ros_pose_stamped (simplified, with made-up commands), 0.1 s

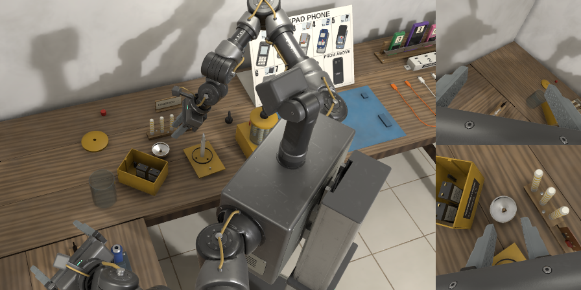R 488 -148 108, 43 31 -85, 59 -81 0, 36. L 335 471 413, 90 -16 -40, -8 -97 21, 110. Base. Camera -173 770 1405, 31 -56 -77, -84 -55 7
right_pose: {position: {x: 0.4877, y: -0.1484, z: 0.1081}, orientation: {x: -0.915, y: -0.296, z: -0.262, w: 0.086}}
right_gripper: {position: 0.0364}
left_pose: {position: {x: 0.3350, y: 0.4712, z: 0.4132}, orientation: {x: 0.836, y: 0.023, z: 0.537, w: 0.111}}
left_gripper: {position: 0.1100}
base: {forward: 0.0000, left: 0.0000, turn_left: 0.000}

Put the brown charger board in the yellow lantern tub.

right_pose: {position: {x: 0.4956, y: -0.1940, z: 0.1067}, orientation: {x: -0.877, y: -0.352, z: -0.303, w: 0.125}}
left_pose: {position: {x: 0.3348, y: 0.4708, z: 0.4133}, orientation: {x: 0.836, y: 0.023, z: 0.537, w: 0.110}}
base: {forward: 0.0001, left: 0.0000, turn_left: 0.000}
